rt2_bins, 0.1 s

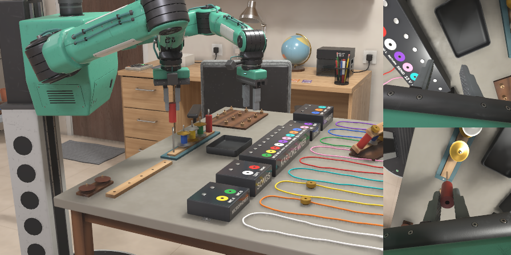R 350 -31 167, 0 0 -100, 96 26 0, 21. L 596 61 154, 0 0 -100, -58 82 0, 48. Base. Camera 653 -1669 569, -14 95 -27, 99 14 -2

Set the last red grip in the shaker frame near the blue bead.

0 128 128 123 128 128 128 225 128 128 128 128 128 128 144 128 128 128
